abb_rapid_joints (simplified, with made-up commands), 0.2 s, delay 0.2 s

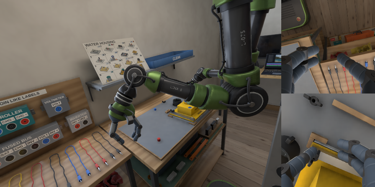R joints 28 1 81 43 -62 108, 494 -350 73, 8 4 -100, -86 -50 -9, 35, tips 0 -28 146, 12 24 146, -12 24 146. L joints 41 -16 131 -20 -79 -153, 299 458 263, -1 1 -100, 33 94 1, 32, tips 0 25 145, 12 -24 147, -12 -24 147. Torso joints 807. Base. Camera -73 654 586, 74 -58 -35, -65 -74 -16
T_ROB_R: MoveAbsJ [27.7,0.5,81.4,43.3,-61.6,107.6], v10, fine, tool0;
T_ROB_R: g_MoveTo 34.9;
T_ROB_R: Set_thumb [0.0,-27.9,145.9];
T_ROB_R: Set_index [11.5,24.1,146.3];
T_ROB_R: Set_middle [-11.5,24.1,146.1];
T_ROB_L: MoveAbsJ [40.8,-16.5,131.0,-19.7,-79.0,-152.6], v10, fine, tool0;
T_ROB_L: g_MoveTo 31.6;
T_ROB_L: Set_thumb [0.0,24.6,145.4];
T_ROB_L: Set_index [11.5,-24.1,146.8];
T_ROB_L: Set_middle [-11.5,-24.1,146.7];
Set_torso [807.0];
Set_base [0.0,0.0,0.0];

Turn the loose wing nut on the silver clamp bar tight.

T_ROB_R: MoveAbsJ [26.4,-3.7,86.0,42.6,-60.9,109.0], v100, fine, tool0;
T_ROB_R: g_MoveTo 30.0;
T_ROB_R: Set_thumb [0.0,-23.5,145.2];
T_ROB_R: Set_index [11.5,24.4,146.4];
T_ROB_R: Set_middle [-11.5,24.7,146.1];
T_ROB_L: MoveAbsJ [40.9,-16.4,131.0,-19.6,-78.9,-152.6], v10, fine, tool0;
T_ROB_L: Set_thumb [0.0,24.8,145.5];
T_ROB_L: Set_index [11.5,-24.0,146.9];
Set_base [0.0,-0.1,0.0];
